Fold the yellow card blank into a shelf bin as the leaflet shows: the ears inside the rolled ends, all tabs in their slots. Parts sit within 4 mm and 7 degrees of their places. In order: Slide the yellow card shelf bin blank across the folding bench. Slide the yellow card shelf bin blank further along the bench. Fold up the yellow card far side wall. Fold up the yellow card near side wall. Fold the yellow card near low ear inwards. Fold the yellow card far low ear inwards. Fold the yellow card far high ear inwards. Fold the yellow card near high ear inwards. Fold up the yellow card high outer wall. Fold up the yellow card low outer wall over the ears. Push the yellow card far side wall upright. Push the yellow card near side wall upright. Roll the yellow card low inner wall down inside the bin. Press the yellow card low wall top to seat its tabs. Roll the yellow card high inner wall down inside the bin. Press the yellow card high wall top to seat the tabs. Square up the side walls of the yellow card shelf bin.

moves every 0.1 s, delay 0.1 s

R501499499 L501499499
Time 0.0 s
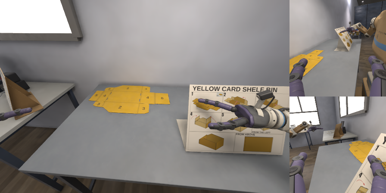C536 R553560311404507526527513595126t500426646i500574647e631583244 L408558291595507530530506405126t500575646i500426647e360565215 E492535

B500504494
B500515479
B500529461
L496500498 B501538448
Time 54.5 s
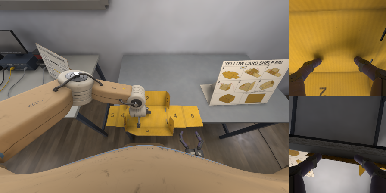C558 R570663284510524596401510508070t500457646i500543647e589601205 L493654316501594535400501501069t500543646i500457647e445564299 E500557

R501500500500500500500
hold
hold
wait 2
R500500500
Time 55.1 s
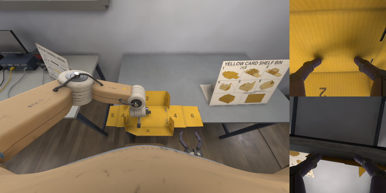C558 R570664284511524596401510508070t500457646i500543647e587601205 L493654316501594535400501501069t500543646i500457647e445564299 E500557

R500500501 Lt500502500
R500500501
Lt500502501
hold
hold
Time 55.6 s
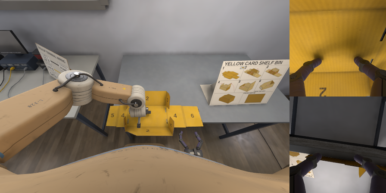C558 R570664285511524596401510508070t500457646i500543647e587601205 L493654316501594535400501501070t500543646i500457647e445564299 E500557

R501500519
R502500534 Lt500502500
R502494528 Lt500503500
R501486511498500501500
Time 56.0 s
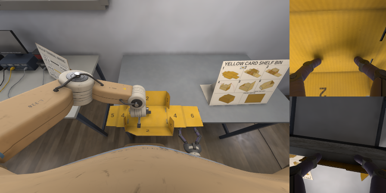C558 R570664293511524597401510508070t500457646i500543647e587603209 L493654316501594535400501500070t500543646i500457646e445564298 E500557

R502473503493498504500
R501464503488494508500
R497466505488491509500
R493474508491490509500
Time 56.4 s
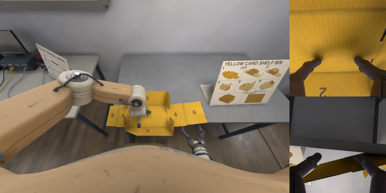C558 R571653295504536593400504502070t500457646i500544647e602597209 L493654316501594535400501500070t500543646i500457646e445564299 E500557

R491478509493490509500
R489478510493489509500i500499499
R484480508493489508500
R480483506493489506500
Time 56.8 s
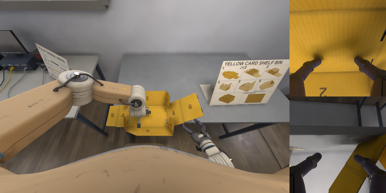C558 R566645299485546588401491488068t500457646i500542647e617588214 L493654316501594535400501500070t500544646i500457646e445564299 E500557

R478484505493489505500i500502500
R477485505493489504500 Lt500502501
R475489504493490504500i500503500
R473494503493491504500
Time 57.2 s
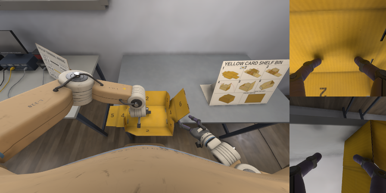C558 R556639301469553579405483474067t500457646i500541646e624583221 L493654316501594535400501500070t500544646i500457646e445564298 E500557

R473497502493492503500i500503500
R474498502493493503500i500504500
R482498501496495502500
R493499500
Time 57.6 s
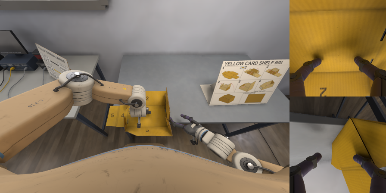C558 R546638302459558570409475466068t500457646i500542646e624584228 L493654316500594535400500500070t500544646i500457646e445564298 E500557

R509501498i500504500
R524504496 Lt500502500
R533505496
R534505495498499500500 L500504498
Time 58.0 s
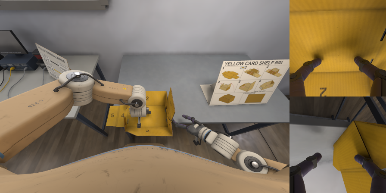C558 R552639301457559569410475465071t500457646i500544646e628580229 L493654316500594535400500500070t500544646i500457646e445564298 E500557

R531507484492496501500 L500486498
R524507473487493501500 L498466498500500499500e498478509
R507497467483491501500i500499500 L489458499502501493500t500499500i500503500e475474514
R488486468482490502500i500498500 L479463498503503487500i500513500
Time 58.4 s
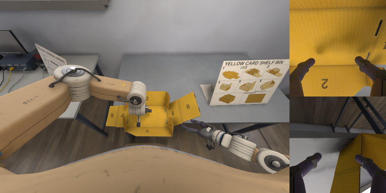C558 R563642292452566558412469463071t500457646i500545646e636565230 L492646315502594535400502501087t500545646i500442647e444561299 E500557

R470477477482489502500 L468470499504503483500i500513500
R462474487482489502500 L461474499505503483500t500499500i500509500
R459472494482489501500 L455478497507503484500
R461474500483491500500 L453483495508502486500
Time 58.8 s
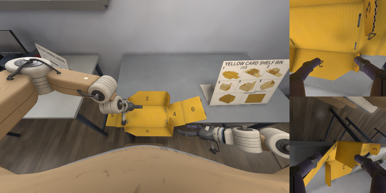C558 R551634283443576531419456460070t500457646i500543646e638559237 L479634315525588540403525506072t500544646i500456647e417555302 E500557

R465478517489498495500e467533566 L452488491509501488500
R467483535496506489500e450528585 L450492488511501490500
R466487545501510485500e436510598 L450497484512500493500
R465490546502511485500e428487596 L452502481513498496500
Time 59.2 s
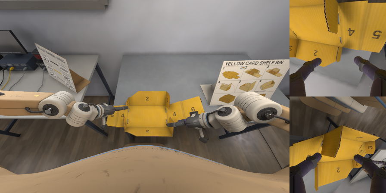C558 R537626292450584522415458468070t500457646i500543646e627571261 L461630312538578550408538511070t500543646i500457647e380559281 E500557

R465497544502511485500e423472583 L456509477515497498500
R466505539502511486500e424469561 L462515474516496501500
R469518531502512486500e425473543 L469521470517495504500
R471533523502512485500e424484528 L476528466518494506500
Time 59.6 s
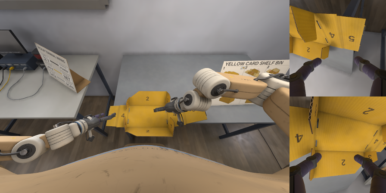C558 R524628310473592529404477482070t500457646i500543646e598563294 L445635302537566565408537515070t500543646i500457647e367566253 E500557

R479545513502512485500e428493514 L486531467518493507500
R486550506502512486500e432500504 L495531469518492509500e535552464
R493543502502509490500e452506497 L503530474517492510500e542550458
R498528499e479510495 L507529478516491510500e547543456
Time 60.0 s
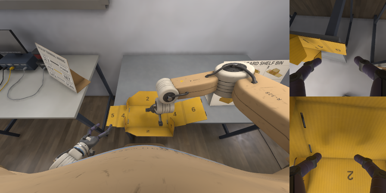C558 R517647315498594534400499499070t500457646i500543646e568559302 L440648290525552582404524514070t500543646i500457647e376584238 E500557

R501520498500501500500 L511529483516491510500e553538458
R501517498 L513527488515491511500e559532464
R500511499 L513525494514491511500e563526471
R501507499 L513524499513491510500e571522477
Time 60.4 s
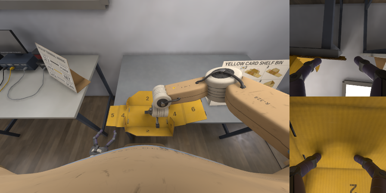C558 R516655316500594535400500501069t500456646i500542646e562563300 L443659285508534594400508506070t500543646i500457647e396600222 E500557

Ri500501501 L510517500509494508500e555513486
Rt500501500 L505507499
Ri500501502
Ri500501502
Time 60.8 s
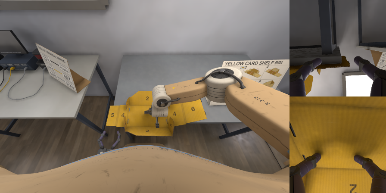C558 R516654316500594535400500501070t500456646i500542645e562563301 L446665286499523597400499500070t500543646i500457647e418606216 E500557

hold
Rt500502500i500502502
hold
Ri500503502 L500499501
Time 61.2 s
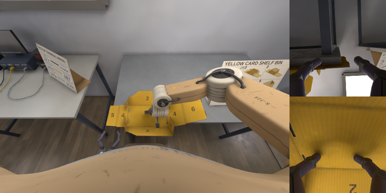C558 R516654316500594535400499500069t500456646i500542646e562563301 L446665286499524597400499500070t500543646i500457647e417606216 E500557

hold
Rt500502501
Ri500503502
hold
Ri500503502 L500500506
L500501523e498501506
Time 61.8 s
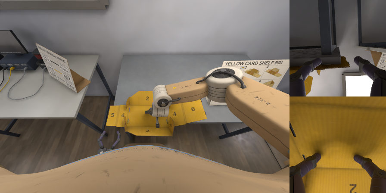C558 R516654316499594535400499500069t500456646i500542646e563563301 L446665286499524597400499500070t500543646i500457647e417606216 E500557

R501507499i500504502 L499499534e495500507
Rt500502500 L500492523e491498501
L499485509498501499500e481494495
Rt500503500 L497480503491502497500e463488493
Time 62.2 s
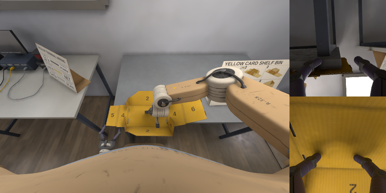C558 R516654316499594535400499500069t500456646i500542646e563563301 L446663296499524597400499500070t500543646i500457647e415606218 E500557

L496476504487505495500e452483496
Ri500505502 L499476506488507495500
L503480508492508496500
L506483509493508496500
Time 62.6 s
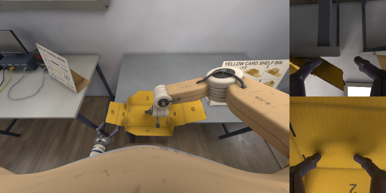C558 R516654316499594535400499501069t500456646i500542647e563563301 L445655298508539592400505506070t500543646i500457647e399600217 E500557

L507484508493508495500i500500499
L511485507492509495500
L514486506492510495500
Rt500503501 L515487505492511495500i500498500
